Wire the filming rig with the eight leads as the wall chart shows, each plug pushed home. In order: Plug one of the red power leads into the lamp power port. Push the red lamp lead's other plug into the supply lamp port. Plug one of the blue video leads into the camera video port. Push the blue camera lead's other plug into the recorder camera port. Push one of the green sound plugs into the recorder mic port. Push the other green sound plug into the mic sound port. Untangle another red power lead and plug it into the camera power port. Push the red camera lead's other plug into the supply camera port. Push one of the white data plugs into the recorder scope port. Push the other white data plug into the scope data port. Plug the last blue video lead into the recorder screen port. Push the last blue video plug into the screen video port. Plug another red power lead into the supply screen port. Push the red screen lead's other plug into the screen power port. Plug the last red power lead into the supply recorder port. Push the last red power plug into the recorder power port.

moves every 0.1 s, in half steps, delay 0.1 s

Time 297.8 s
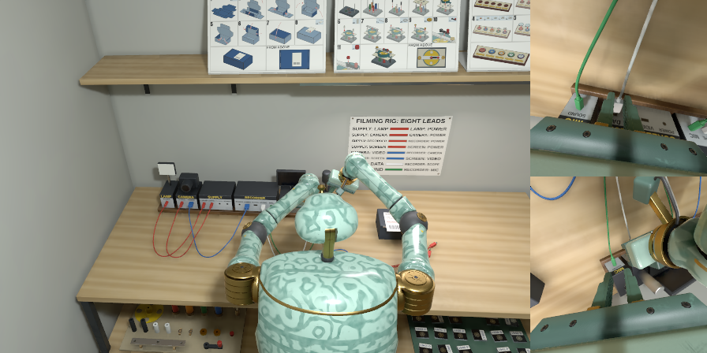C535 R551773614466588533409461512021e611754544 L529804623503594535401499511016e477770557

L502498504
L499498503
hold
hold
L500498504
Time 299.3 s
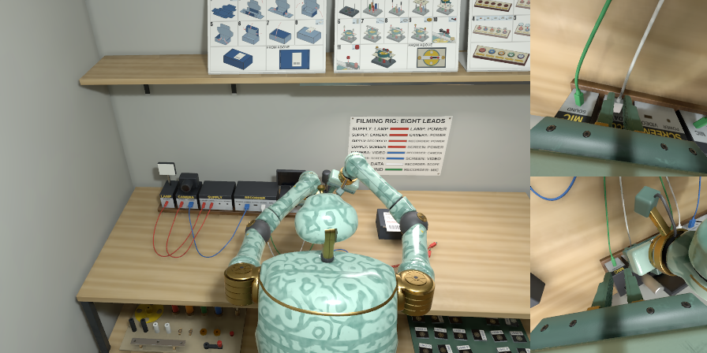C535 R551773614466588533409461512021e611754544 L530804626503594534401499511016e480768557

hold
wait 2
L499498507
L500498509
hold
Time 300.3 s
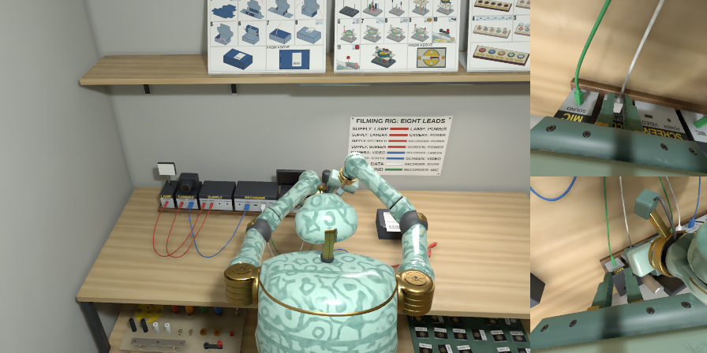C535 R551773614466588533409461512021e611754544 L530804626503594534401499511016e480768557

L498498496
L498498496
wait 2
L499498498
L500498500
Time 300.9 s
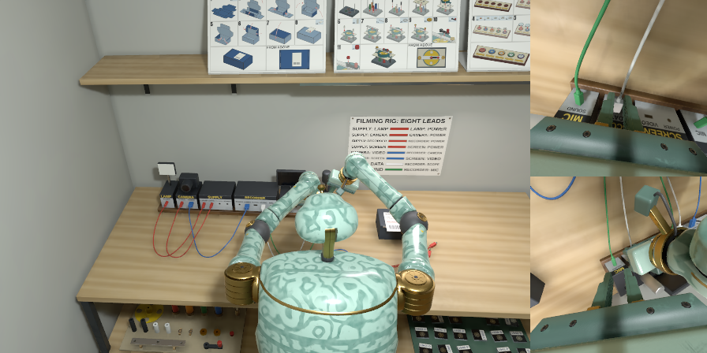C535 R551773614466588533409461512021e611754544 L530804626503593535401499511016e479769557

L498498501
hold
hold
L498498501500500500510
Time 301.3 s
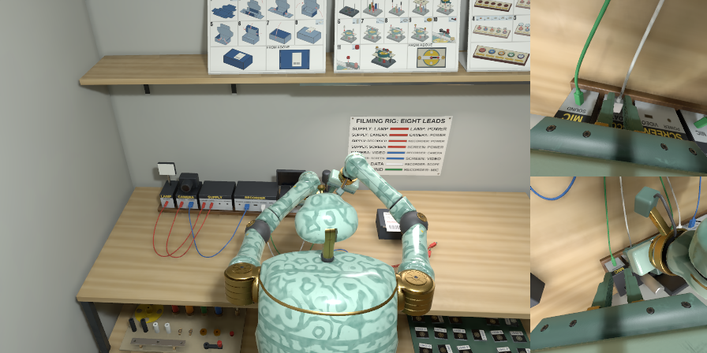C535 R551773614466588533409461512021e611754544 L530804626503594535401499511016e479768557

L498498501500500500507
hold
hold
R498502492499496498509 L500494496
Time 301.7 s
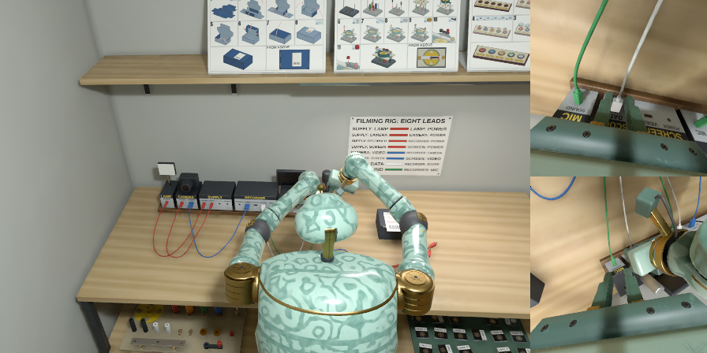C535 R551773614466588533409461512021e611754544 L530804627503594535401499511023e479768557

R497506481499488494500 L499486494
R494518463499470489500 L498472488
R488530440495450482500 L499454482
R488538427497438477500 L496446480
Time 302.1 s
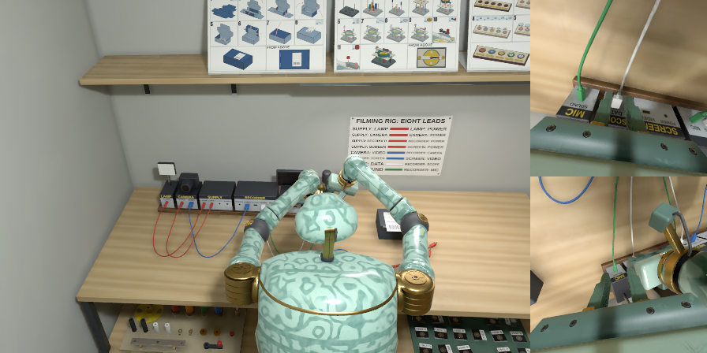C535 R550776609467590528406466498030e612755544 L530800625503594535401499511023e478768557

R488540422500434475500 L487444480
R490540426500436475500 L474444482
R489536433502442478500 L462440484
R490526448502456483500 L455448488
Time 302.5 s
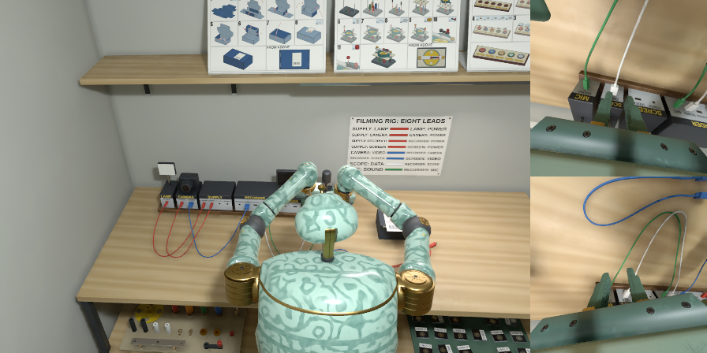C535 R547785593474595515412483455030e614759543 L526788621503593536401499511023e475764558

R495516464502472487500e499514498 L463462490
R499508480502484495500 L477478494
hold
hold
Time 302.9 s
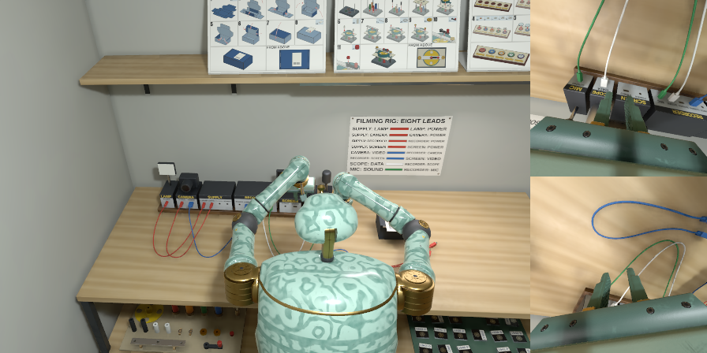C535 R546788587478597513421490439030e615762543 L520781620503593535401499511023e468761559

hold
hold
B500499503
B498496514
B496491529
